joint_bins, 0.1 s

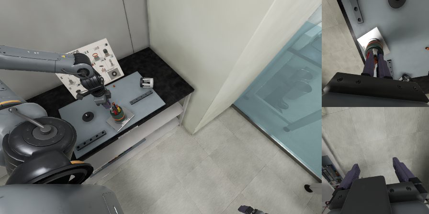R joints 4 1 7 96 1 -100 -8, 455 -300 837, 0 0 -100, 0 -100 0, 94. L joints 52 117 -86 124 -55 -3 73, 178 553 979, 0 0 -100, 42 91 0, 13. Torso joints 506. Base. Head 55 59. Camera 199 55 1623, 29 42 -86, 82 -58 0

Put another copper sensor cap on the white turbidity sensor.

128 128 128 128 128 128 128 255 127 127 126 128 130 126 128 0 128 128 128 128 128 128
